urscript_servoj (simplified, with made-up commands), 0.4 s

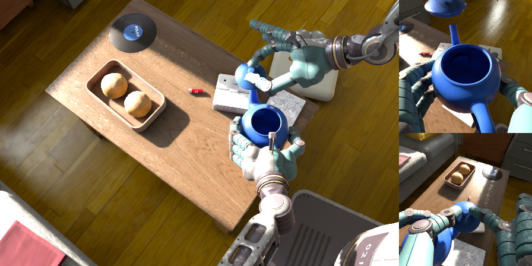R joints 62 45 17 132 138 40 -126, 603 -392 776, 78 18 -60, 26 -97 4, 17, tips 0 -25 232, 37 138 227, 0 21 234, -37 138 227. L joints 34 100 34 116 -7 -34 -13, 509 -277 629, 35 -75 -57, -91 -42 -1, 147, tips 0 90 231, 37 -80 234, 0 -85 234, -37 -74 235. Torso joints 65. Camera 460 158 1727, 20 -29 -93, -89 -44 -5
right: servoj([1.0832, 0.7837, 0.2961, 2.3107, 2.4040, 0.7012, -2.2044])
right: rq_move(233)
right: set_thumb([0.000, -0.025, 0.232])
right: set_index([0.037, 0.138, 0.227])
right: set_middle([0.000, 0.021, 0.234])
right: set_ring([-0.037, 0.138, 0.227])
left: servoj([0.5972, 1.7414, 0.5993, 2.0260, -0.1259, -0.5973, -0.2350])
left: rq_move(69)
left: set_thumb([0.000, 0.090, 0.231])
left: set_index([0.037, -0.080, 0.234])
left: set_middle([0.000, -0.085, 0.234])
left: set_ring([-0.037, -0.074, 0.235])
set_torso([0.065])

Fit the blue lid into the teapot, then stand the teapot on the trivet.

right: servoj([1.2153, 0.7747, 0.2537, 2.4380, 2.2095, 0.7504, -2.2454])
right: rq_move(252)
right: set_thumb([0.000, -0.020, 0.230])
right: set_index([0.037, 0.142, 0.224])
right: set_middle([0.000, 0.012, 0.231])
right: set_ring([-0.037, 0.142, 0.224])
left: servoj([0.4406, 1.7149, 0.5979, 1.9056, -0.0699, -0.3786, -0.2565])
left: rq_move(88)
left: set_thumb([0.000, 0.063, 0.232])
left: set_index([0.037, -0.064, 0.234])
left: set_middle([0.000, -0.070, 0.235])
left: set_ring([-0.037, -0.059, 0.234])
set_torso([0.066])
